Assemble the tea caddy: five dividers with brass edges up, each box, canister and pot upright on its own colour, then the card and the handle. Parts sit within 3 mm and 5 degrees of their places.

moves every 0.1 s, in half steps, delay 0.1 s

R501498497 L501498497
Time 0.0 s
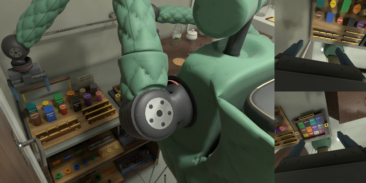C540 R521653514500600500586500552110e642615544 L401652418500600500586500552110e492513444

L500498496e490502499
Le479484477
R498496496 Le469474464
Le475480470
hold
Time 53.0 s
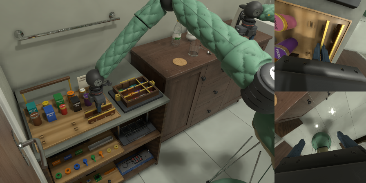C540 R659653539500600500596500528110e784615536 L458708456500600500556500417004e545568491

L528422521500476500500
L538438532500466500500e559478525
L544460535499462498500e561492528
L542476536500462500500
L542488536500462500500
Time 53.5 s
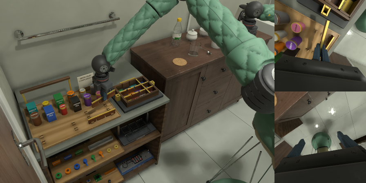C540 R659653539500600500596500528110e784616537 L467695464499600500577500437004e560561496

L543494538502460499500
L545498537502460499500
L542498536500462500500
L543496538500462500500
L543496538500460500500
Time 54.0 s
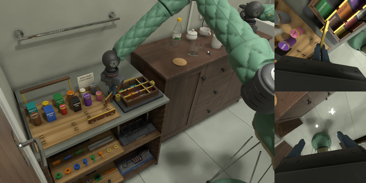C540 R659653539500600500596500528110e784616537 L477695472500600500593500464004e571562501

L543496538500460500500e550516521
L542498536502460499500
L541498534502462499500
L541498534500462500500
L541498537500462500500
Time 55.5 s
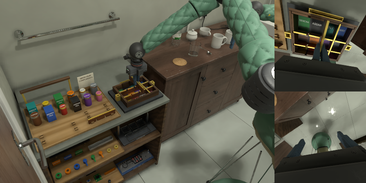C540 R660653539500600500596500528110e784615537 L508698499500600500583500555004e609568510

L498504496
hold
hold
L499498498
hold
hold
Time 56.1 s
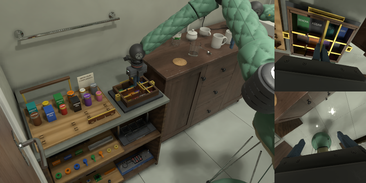C540 R660653539500600500596500528110e784615537 L508699499500600500583500556004e609569510

hold
hold
hold
L495500496
hold
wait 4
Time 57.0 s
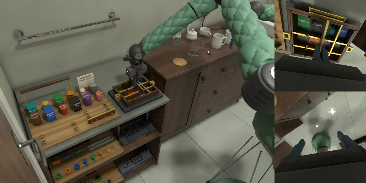C540 R660653539500600500596500528110e784615537 L507699499500600500583500556004e608569510

hold
L499506498
L499514498
L499518498
L499520498
L499522498
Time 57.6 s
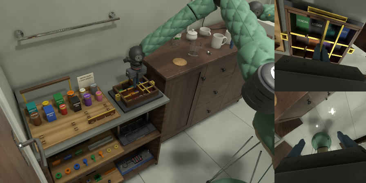C540 R660653539500600500596500528110e784615537 L507703499500600500583500556004e607571510

L499526498
L499530498
L499528498501500497500
L499522498
L498514496
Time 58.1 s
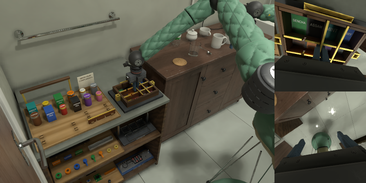C540 R660653539500600500596500528110e784615537 L507710499501600500583500556004e605576511

hold
L501500497
hold
hold
L499500498500500500500
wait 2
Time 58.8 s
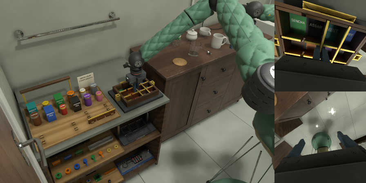C540 R660653539500600500596500528110e784615537 L507711499500600500583500556004e604577512

L498500496500500500511
hold
hold
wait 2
L501498497
hold
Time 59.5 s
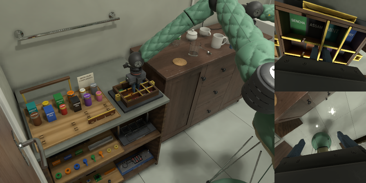C540 R660653539500600500596500528110e784615537 L507711499500600500583500556015e604578512

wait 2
L499486498
L497470495500502500500e501486497
L491446487500508500500
L483428477502516499500
L472430465502528499500
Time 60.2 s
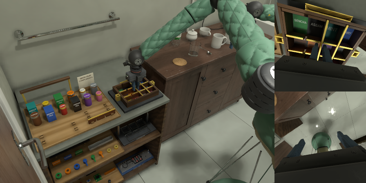C540 R660653539500600500596500528110e784615537 L507706498500600500584500554015e605573511

L466446457500536500509
L462468450500538500500
L460480451500540500500
L461490453500540500500e448498492
L463496452500538500500e448500492
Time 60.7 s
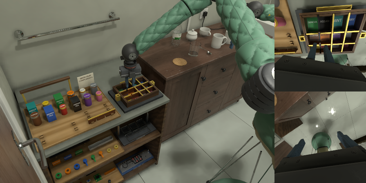C540 R660653539500600500596500528110e784615537 L498694488500600500597500526024e597565508

L463498452500538500500e448504492
L463498452500538500500e450506491
L463498452500538500500e449504489
L463498452500538500500
L463498452500540500500
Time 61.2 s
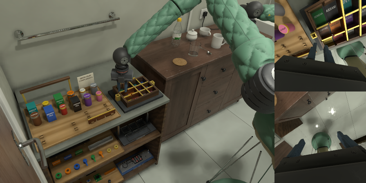C540 R660653539500600500596500528110e784615537 L488694476500600500600500491024e583562504

L463498452500540500500
L463498452500540500500
L464498451501538502500
L464498451501538502500
L464496451500538500500
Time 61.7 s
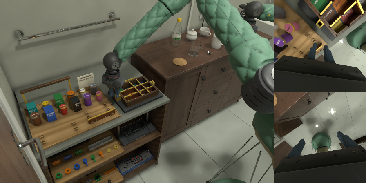C540 R659653539500600500596500528110e784615536 L478694465500600500590500457024e570560500

L463496452500540500500
L463498452500540500500e449504477
L465506453500538500500e449508477
L466514455500536500500e447516478
L472530461501530502500
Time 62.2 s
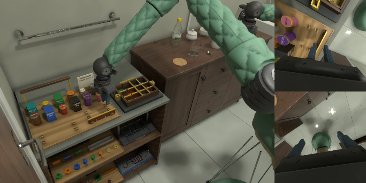C540 R659653539500600500596500528110e784616537 L468694453501600500570500428024e555559493

L480542472501522502500
L489538483500514500500
L496526493
L502510499
hold
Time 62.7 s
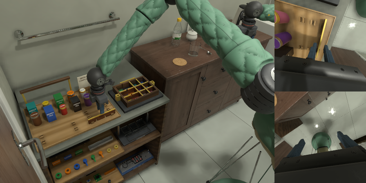C540 R659653539500600500596500528110e784615537 L463703447501600500555500417024e545564489

hold
hold
hold
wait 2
L504496500
hold
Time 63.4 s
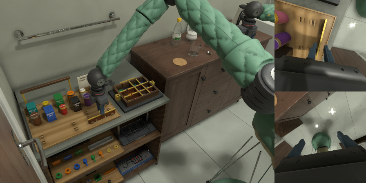C540 R659653539500600500596500528110e784615537 L463704447500600500556500417024e545564489

L504494500
hold
hold
hold
L503510501
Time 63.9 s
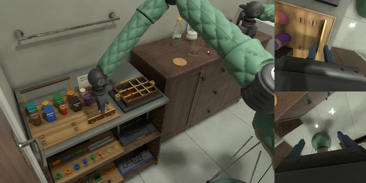C540 R659653539500600500596500528110e784615537 L463704447500600500556500417024e545564489

L505522502499500503500
L504536500
L502540499
L502534499
L502522499
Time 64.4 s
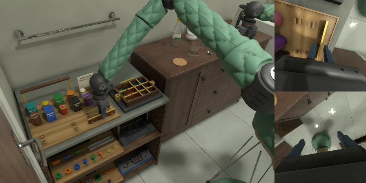C540 R659653539500600500596500528110e784615537 L464713447499600500556500417024e543570490

hold
L502500499
hold
L504496498500500500476
hold
hold
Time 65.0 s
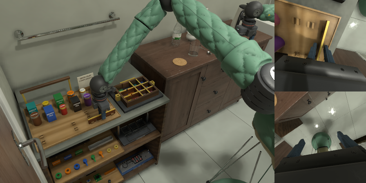C540 R659653539500600500596500528110e784615537 L464714447499600500556500417024e543571490

hold
hold
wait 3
L502484499
L502466499
L504438503500496500500
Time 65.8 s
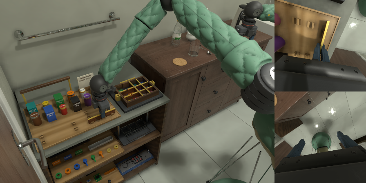C540 R659653539500600500596500528110e784615537 L464713447499600500556500417004e543570490

L508418507500492500500e537460510
L518416520500480500500e552460515
L525426530500468500500
L529450537500462500500
L529468541500460500500
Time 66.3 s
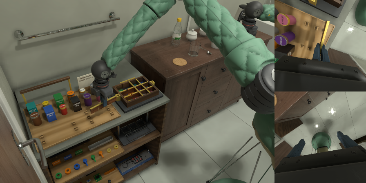C540 R659653539500600500596500528110e784616536 L468695452499600500569500428004e553559492

L528484539500460500500
L528492539500460500500
L530496538500460500500
L530498538502460499500
L529498537502460499500
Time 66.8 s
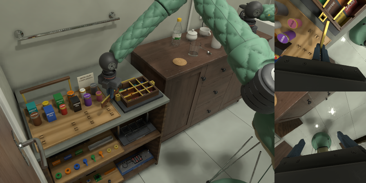C540 R659653539500600500596500528110e784616537 L475692463499600499590500457004e567560499

L529498537500460500500e541516521
L529496537500462500500e544518522
L528496539500462500500e546522523
L527498538500462500500e543524520
L527498538500460500500
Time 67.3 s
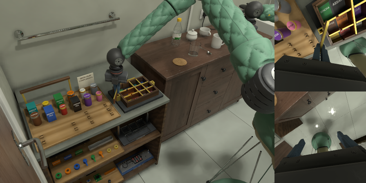C540 R659653539500600500596500528110e784615537 L483692474500600499600500495004e581563504

L529498537500460500500
L529498537502460499500
L529498537502462499500
L527498538500460500500
L527500538500460500500
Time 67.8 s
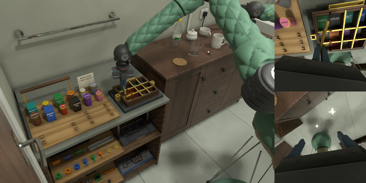C540 R660653539500600500596500528110e784615537 L490692483500600500596500527004e590565507

L526504536500462500500e533520511
L523518533500468500500
L518530524500474500500
L509534513502484499500
L504526503
